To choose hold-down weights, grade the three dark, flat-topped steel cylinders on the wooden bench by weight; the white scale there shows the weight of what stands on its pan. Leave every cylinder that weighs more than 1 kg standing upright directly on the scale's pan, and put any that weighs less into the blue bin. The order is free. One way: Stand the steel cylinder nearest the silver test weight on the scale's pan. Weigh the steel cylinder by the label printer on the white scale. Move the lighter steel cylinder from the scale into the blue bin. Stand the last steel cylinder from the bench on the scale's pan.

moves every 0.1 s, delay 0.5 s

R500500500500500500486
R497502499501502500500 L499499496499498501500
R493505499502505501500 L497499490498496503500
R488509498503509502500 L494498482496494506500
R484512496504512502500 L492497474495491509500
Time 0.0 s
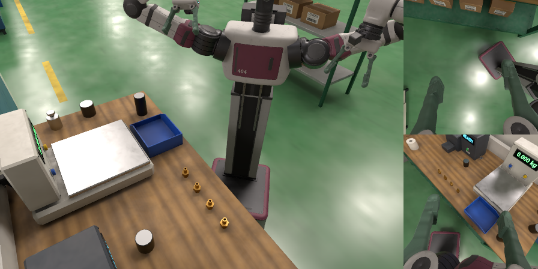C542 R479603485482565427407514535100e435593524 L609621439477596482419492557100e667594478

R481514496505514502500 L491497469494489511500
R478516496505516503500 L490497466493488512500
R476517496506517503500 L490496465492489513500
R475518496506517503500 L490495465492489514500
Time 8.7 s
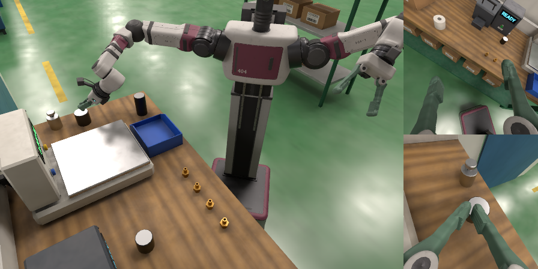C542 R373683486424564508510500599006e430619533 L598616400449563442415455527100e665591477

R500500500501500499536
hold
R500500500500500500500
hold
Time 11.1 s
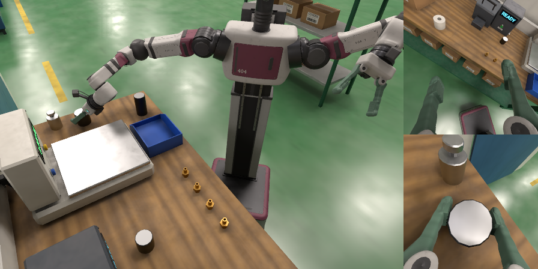C542 R361700493425565513517500599060e432641533 L598616400449563442415455527100e665591477

hold
hold
hold
hold
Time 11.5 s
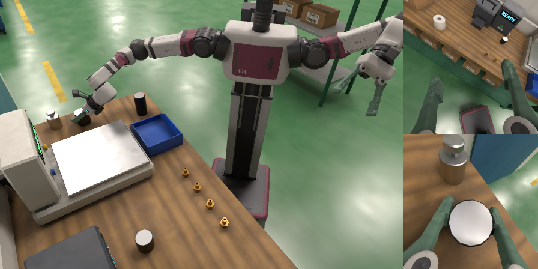C542 R361700493425565513517500599058e432641533 L598616400449563442415455527100e665591477

hold
R500493501
R500487501
R502477495500499500500
R506470487500497500500
R511464477500493500500
R514464468500490500500
R515468461500488500500
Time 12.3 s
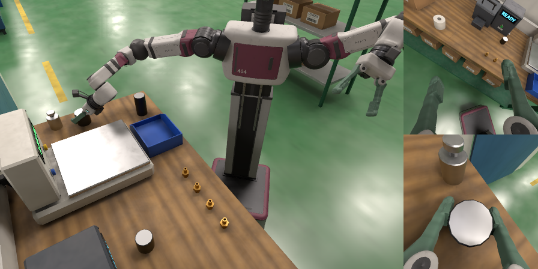C542 R361700493425565513517500599058e432640533 L598616400449563442415455527100e665591477

R515471457500487500500
R516472455500486500500
R518474454499485500500
R520477453499484501500
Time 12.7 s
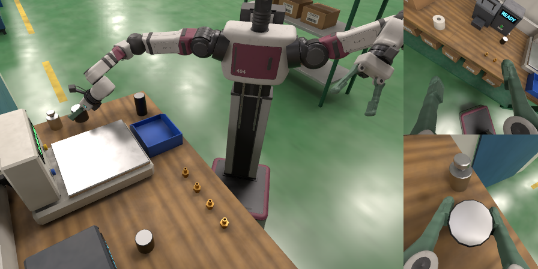C542 R362691488425565509511499599058e430632532 L597616400449564442414456527100e665591477

R522479454500483501500
R523482454499483500500
R522487456499484500500
R519494463499487500500
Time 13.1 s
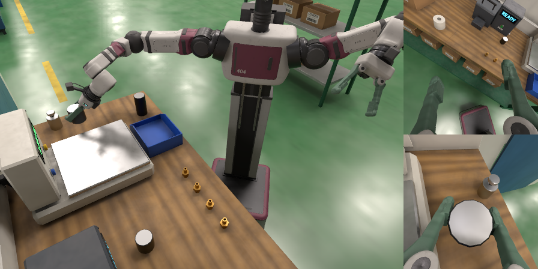C542 R368679469424565495492499600058e429630527 L597616400449564442414456527100e665591477

R516499473500490500500
R510505487
R505508498
R503504502499499499500
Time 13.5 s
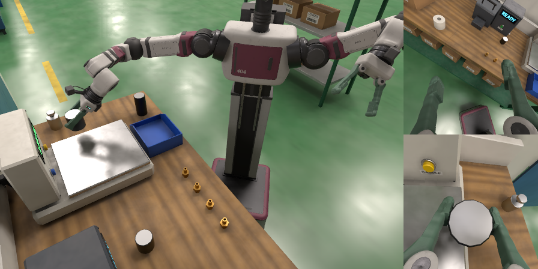C542 R376672448428565476467499595058e429635520 L597616400449564442415456527100e665591477

R503498503
R503494503500500500500
hold
R504496501
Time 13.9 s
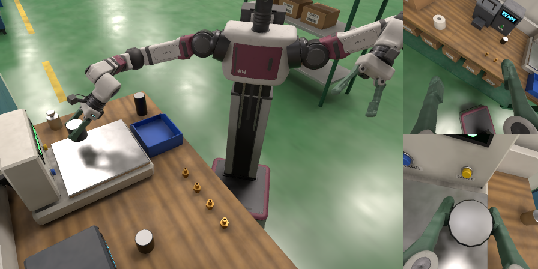C542 R381673435432565466454499589058e430642513 L597616400449564442415456527100e665591477

R505500501
R505505502500501499500
R504506502
R503504502
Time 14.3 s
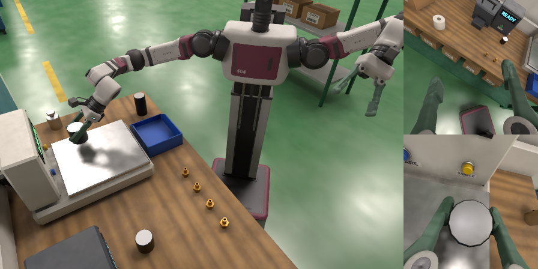C542 R381676435433565464453500588058e430643514 L597616400449564442414456527100e665591477

R504502502
R503502501500500500523
R503499501
R503498501500500500500
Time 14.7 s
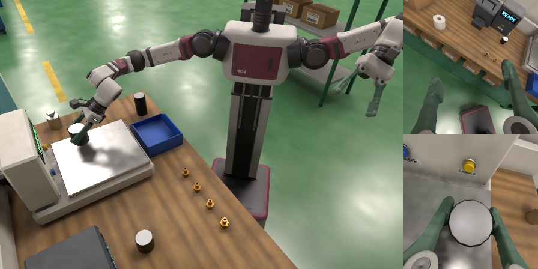C542 R382678435433565465454500589058e431644514 L597616400449564442414456527100e665591477

hold
hold
hold
hold
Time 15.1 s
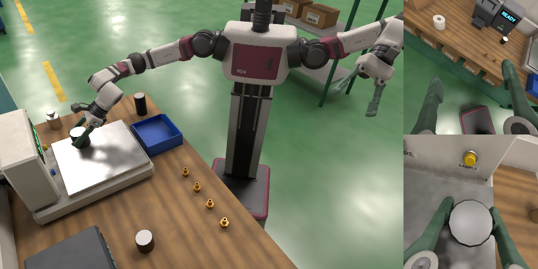C542 R381682435432565465454500589058e431646514 L597616400449564442415456527100e665591477

hold
hold
hold
hold
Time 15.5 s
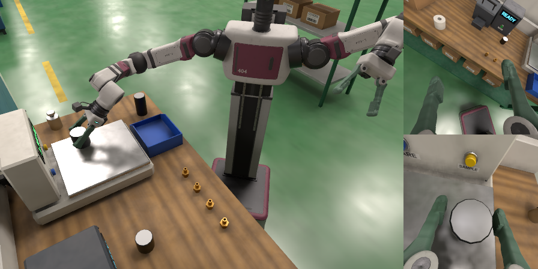C542 R382681435432565465454500589081e431646514 L598616400449563442415455527100e665591477

R503491502
R507481504
R511470506
R513462507
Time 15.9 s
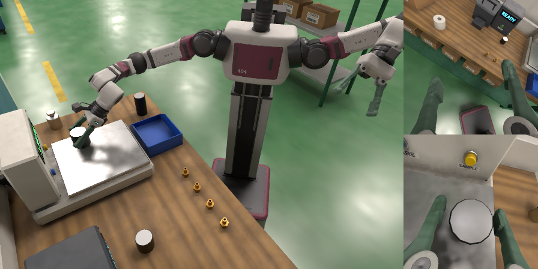C542 R382681435432565465454500589081e431646514 L598616400449563442415455527100e665591477

R514461507
R512466507500500500497
R509474505
R506482503
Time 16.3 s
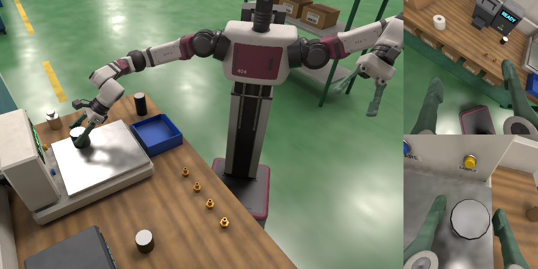C542 R384677436432565465454500589081e430643515 L598616400449563442415455527100e665591477

R503491501
R501497500
hold
hold
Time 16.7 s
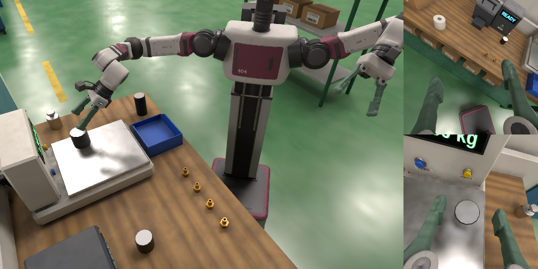C542 R389661439432565465454500589081e428631518 L598616400449563442415455527100e665591477

hold
hold
R500500499
R500501495500499499500
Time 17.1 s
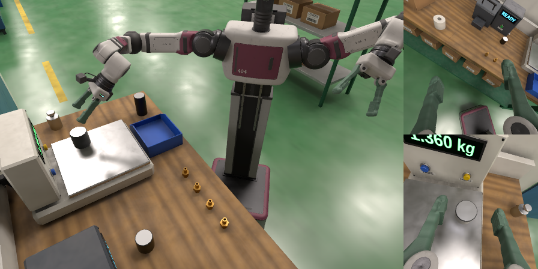C542 R391656440432565465454500589078e428627519 L598616400449563442415455527100e665591477

R501503488499497498500
R503504479498495498500
R507505470498492498500
R512507460498489497500
R518508450497487497500
R527506442497484497500
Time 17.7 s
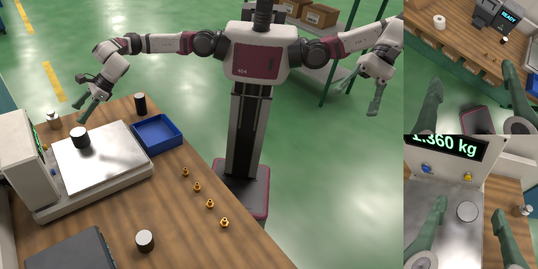C542 R391656439433565464453501588078e428628518 L598616400449563442415455527100e665591477

R537504436498481498500
R547501432499479499500
R557497430499478500500
R565492433499477502500
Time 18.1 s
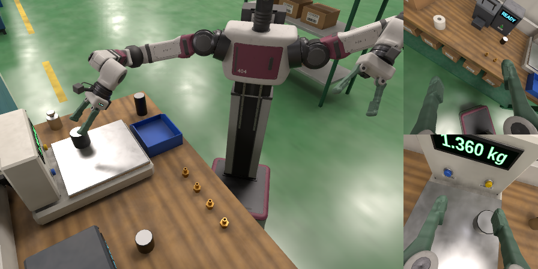C542 R395659424442567454442506581078e429637509 L598616400449563442415455527100e665591477

R569488439499477504500
R569486448499478504500
R565486458499480504500
R555487468499483505500
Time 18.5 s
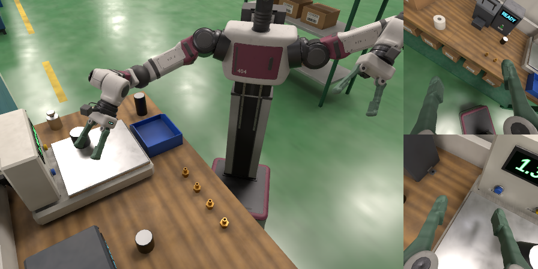C542 R413661395460568438421509560078e437647487 L598616400449563442415455527100e665591477

R541489478499487504500
R525493488499493502500
R510497496499497501500
hold
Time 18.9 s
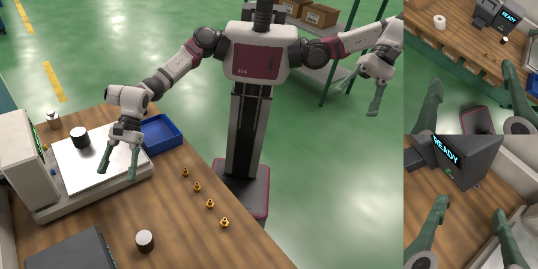C542 R443656369480566428405505531078e453647465 L598616400449563442415455527100e665591477

R499500501
hold
hold
R500503500 L501503500
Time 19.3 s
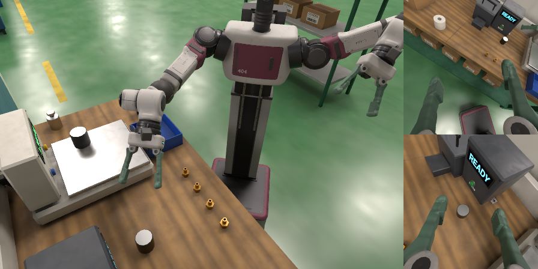C542 R459652361488564424401500515078e462644456 L598616400449563442415455527100e665591477

R500509500e500508500 L500509500e500509500
R500516500e500516500 L499515500e499516501
R499522500e500521500 L500521500e500522500
R499526500e500523501 L500526500e502526498
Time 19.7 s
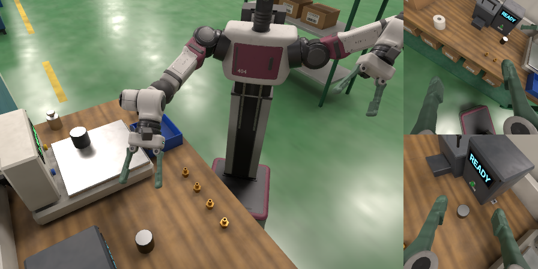C542 R458652361488564424401500515078e462644456 L598616400449563442415455527100e665591477

R500524500e500522501 L500524500e502523499
R501519500e500519500 L500520500e500520500
R501517500e500518500 L500518501e500519500
R500517501e500517500 L500517501e500518500
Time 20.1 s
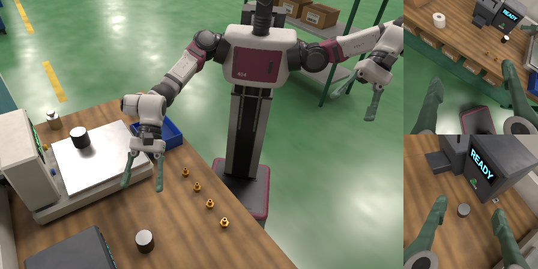C542 R459657361488564424401500515078e462648456 L598622400449563442415455527100e665595477

R500516500e500516500 L500515500e499516501
R500517500e500517500 L500517500e499517501
R500518500e500518500 L500518500e500519500
R500518500e500518500 L500518500e500519500
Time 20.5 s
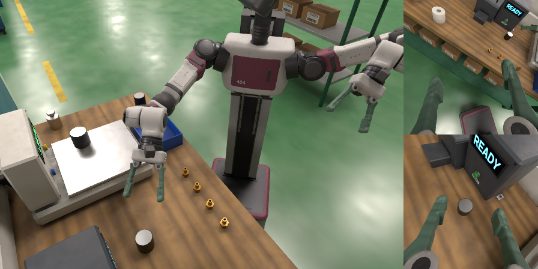C542 R458668361488564424401500515078e462658456 L598632400449563442415455527100e666605476

R500517500e500517500 L500517500e499518501
R500513500e499515499 L500514500e498515502
R500507501e499509499 L500507500e498509502
hold
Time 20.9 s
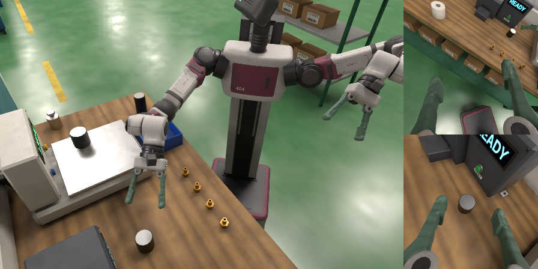C542 R459676361488564424401500515078e462666456 L598640400449563442415455527100e666613476

hold
hold
hold
R499507495
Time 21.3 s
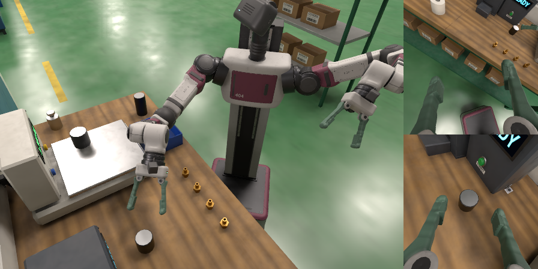C542 R459682361488564424401500515078e462674456 L598647400449563442415455527100e665621476

R498514489
R497521484
R497525481500500499500
R497525481
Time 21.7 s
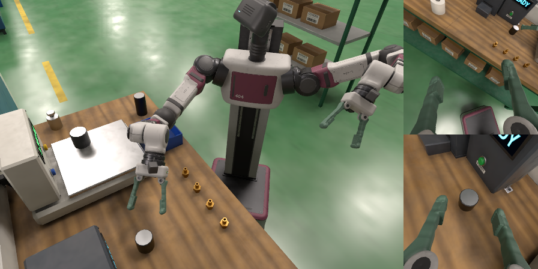C542 R459682361488564424401500515078e462674456 L598646400449563442415455527100e665621477

R498522483
R498516487
R499511491500500500485
R500507495 L500500501
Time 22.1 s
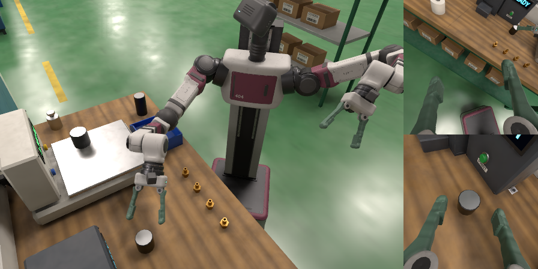C542 R458689356489564424401500515078e464674455 L598646400449563442415455527100e665621477

R500505497
hold
hold
hold
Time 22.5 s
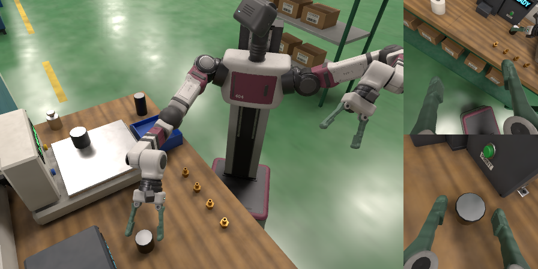C542 R457698349489565425401501515078e469669450 L598647400449563442415455527100e665621477

R499500500500500500460
R499500500500500500460
R500500500500500500460
R500500500500500501460
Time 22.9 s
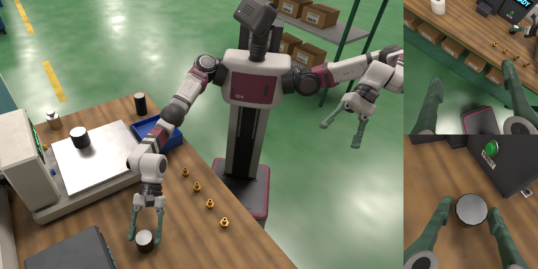C542 R457700348489565425401501515063e471665449 L598647400449563442415455527100e665621477

R500500500500500501490
R500500500500500500490
R500500500500500500490
hold
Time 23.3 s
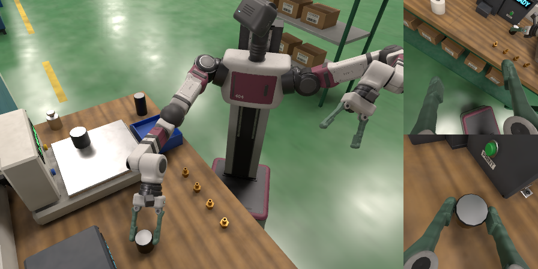C542 R457700347489565425401501515052e471665449 L598647400449563442415455527100e665621477

hold
hold
hold
R500499501 L500499500
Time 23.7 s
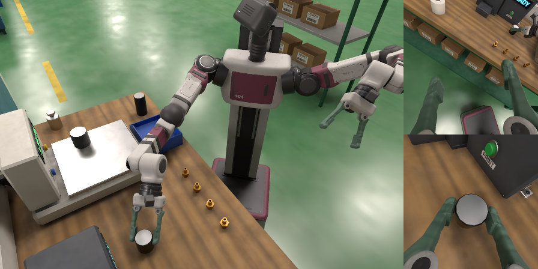C542 R457700347489565425401501515051e471665449 L598647400449563442415455527100e665621477

R500496501 L500496500
R500491500e500493500 L500492501e500493500
R500485500e500486500 L501488501e501488499
R500478500e500483500 L501484502e501484499
R501473502e498483501 L501480503e500481500
R501470502e498482501 L501477503e499478501
R501471501e499481501 L501476502e499478501
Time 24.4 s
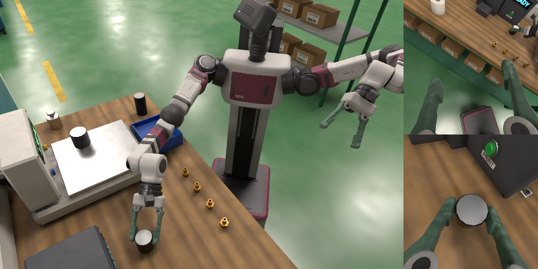C542 R457700348489565425401501515051e471666449 L598646400449563442415455527100e665620477

R500476501499500500500e499482501 L501479501e500480500
R500477501e499481501 L501480501e500480500
R501477501e499481500 L501480502e500481500
R501477502e500482500 L501481502e500482500
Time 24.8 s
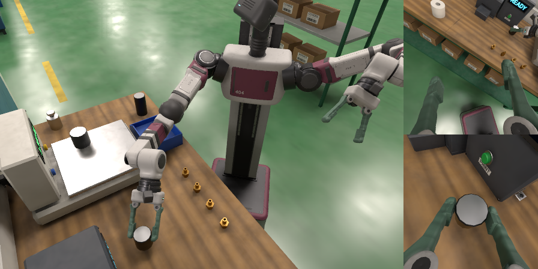C542 R456693347489565425401500515051e471659449 L598639400449564442415455527100e665614477

R501477502e499482500 L501481502e500481500
R501478502e500481500 L501481502e500481500
R501477501e500480500 L501480502e501481500
R501477501e500480500 L501480502e501481500
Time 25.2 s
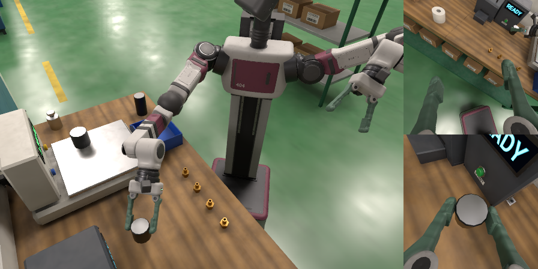C542 R456683347489565425401501515051e470650449 L598629400449564442415455527100e664604477

R501477502e500481500 L501480502e501481500
R501476502e499480500 L501479502e500480500
R501477502e500480500 L501479502e500480500
R500476502e500480500 L501479502e500480500
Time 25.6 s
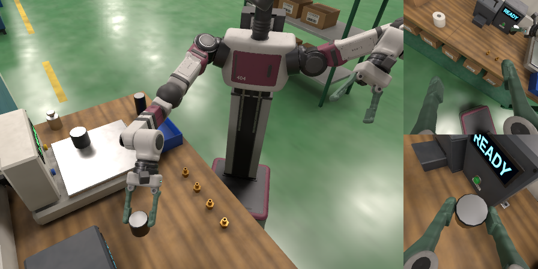C542 R456674347489565425401501515051e470642449 L598621400449564442415455527100e664596477

R500477502e499480500 L501480502e500480500
R501475502e500480500 L501479502e500480500
R501476501e500480500 L501479502e500480500
R501478502e500481500 L502480503e500482500
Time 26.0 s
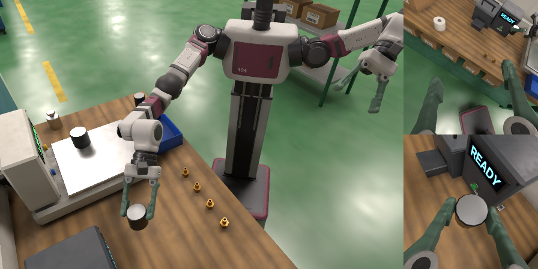C542 R456666347489565425401501515051e471633449 L598612400449563442415455527100e664587477

R501477502e499481500 L502480503e500481500
R501477502e500480500 L501480502e500480500
R501475502e500479500 L501478502e500479500
R501475502e500479500 L501478502e500479500
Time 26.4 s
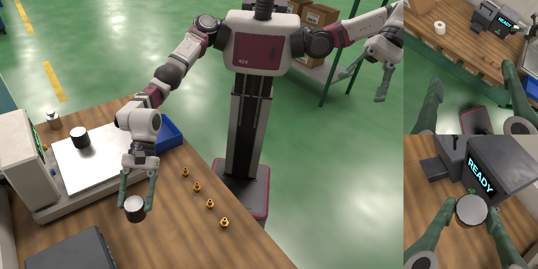C542 R456657347489565425401501515051e470624449 L598603400449564442415455527100e664578477

R501475502e500479500 L501478502e500479500
R501475502e500479500 L501478503e500479500
R501475502e500479500 L501478503e500479500
R501475502e500479500 L501479502e500479500
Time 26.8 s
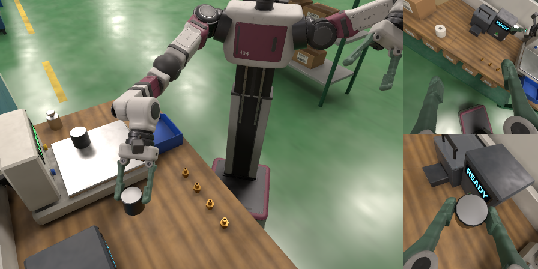C542 R456648347489565425401501515051e470615449 L598594400449564442415455527100e664569477

R501475502e500479500 L501478502e500479500
R501476502e500479500 L501479503e500480500
R501479502e500480500 L502482503e501482499
R501483502e500483500 L502486502e502486498
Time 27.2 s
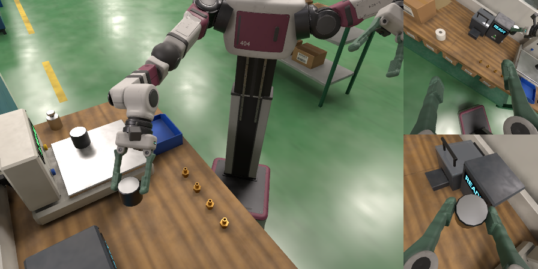C542 R456638347489565425401501515051e470605449 L598585400449564442415455527100e664560477

R501487502e500488500 L501489502e501489499
R501491502 L501494502
hold
R500496501
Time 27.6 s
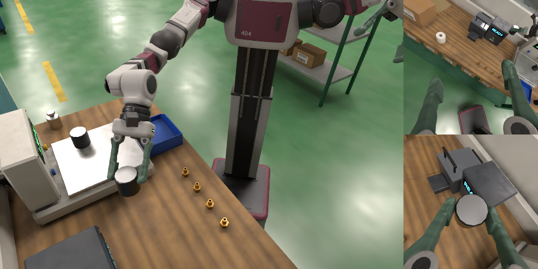C542 R456629347489565425401501515051e471596449 L598575400449564442415455527100e664550477

hold
hold
hold
R497501508499499500500
